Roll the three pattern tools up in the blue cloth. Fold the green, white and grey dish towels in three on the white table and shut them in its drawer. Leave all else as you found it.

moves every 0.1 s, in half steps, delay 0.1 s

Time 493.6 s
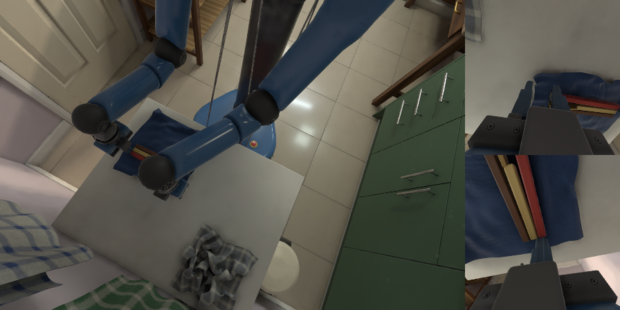C573 R423682308500600500449500414000e462640376 L468674274500600500411500545037e531627322

R492478493500536500506 L496504497
R495488489500536500508 L496504497
R498496487500534500500 L499506498
R497500486500534500509 L499506498
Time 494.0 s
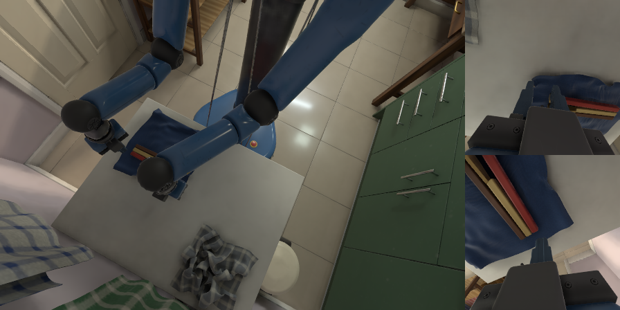C573 R421677307500600500426500432000e460639374 L467675273500600500411500545034e530626322

R497502486500534500500 L497506499
R499502485500536500504 L497504499
R499502485500536500500 L497506499
R499502485500534500503 L499506498
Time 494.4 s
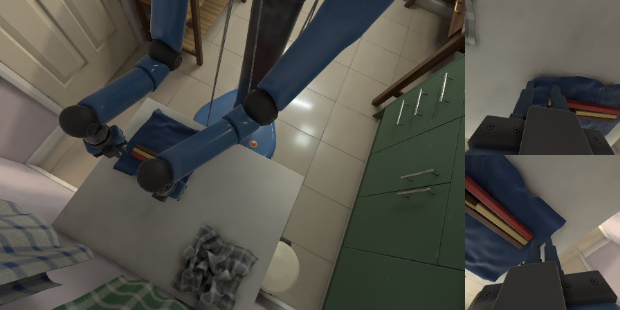C573 R421677304500600500411500454012e459637371 L466677273500600500411500545034e530626322

R499502485500534500500 L500506500
R499502485500534500504 L499504498
R497502486500534500500 L497506499
R496502484500534500503 L497506499
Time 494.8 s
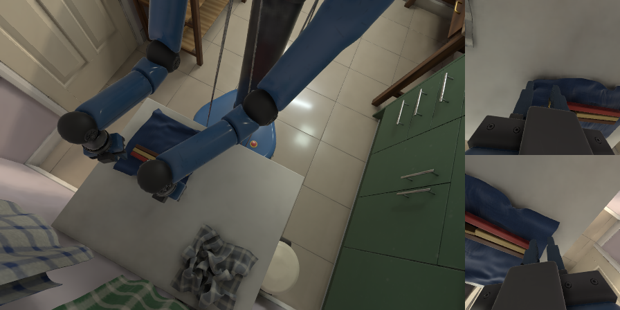C573 R420678300500600500402500480019e458636368 L466678272500600500411500545034e529625321

R499502485500534500500 L498506501
R499502485498536501503 L499504498
R499502485498536501500 L499504498
R499502485500534500503 L499504498
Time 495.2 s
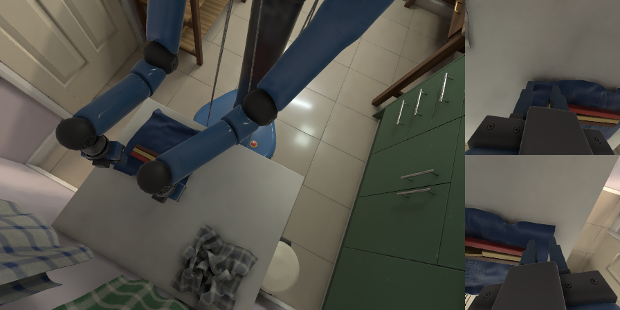C573 R420679297500600500400500507025e458634366 L466680272500600500411500545034e529625321

R499502485500534500500 L497506499
R497504486500534500504 L497506499
R498504487500534500500 L497504499
R499508489500528500500 L497504499
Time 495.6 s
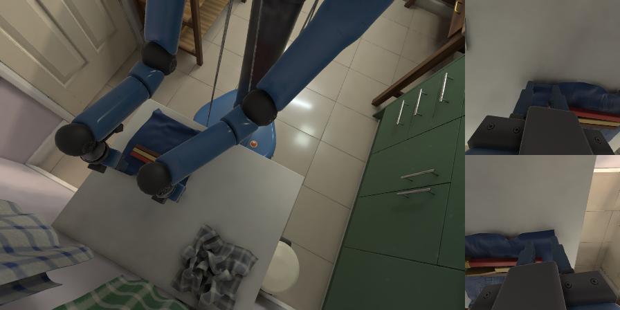C573 R420679293500600500406500533032e457632363 L465681272500600500411500545034e529624321

R500514491500514500500 L500508500
R502514495 L500508500
R501510497 L498506501
R502508499
